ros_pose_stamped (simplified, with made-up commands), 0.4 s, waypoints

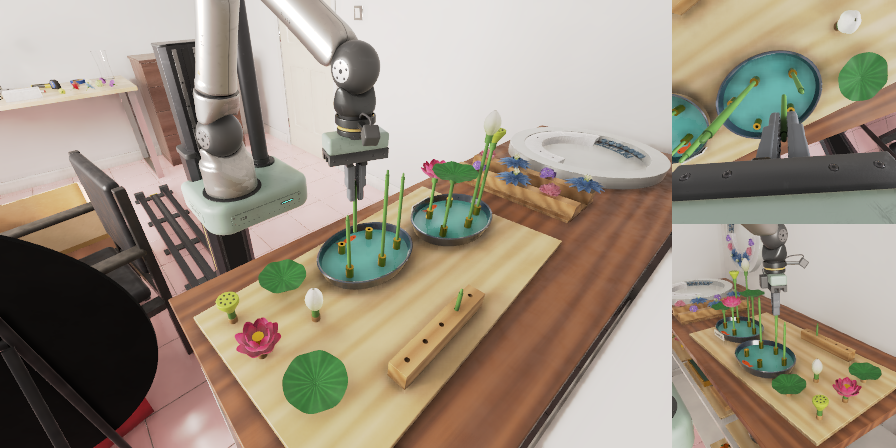R 472 89 217, 1 0 -100, -36 -93 0, 7. Camera 894 -285 532, -65 50 -56, 62 78 -3
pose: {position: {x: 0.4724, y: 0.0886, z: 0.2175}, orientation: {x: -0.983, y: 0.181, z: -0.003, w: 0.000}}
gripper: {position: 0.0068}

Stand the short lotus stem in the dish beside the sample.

pose: {position: {x: 0.4155, y: 0.1008, z: 0.1665}, orientation: {x: -0.983, y: 0.182, z: -0.001, w: 0.000}}
gripper: {position: 0.0000}
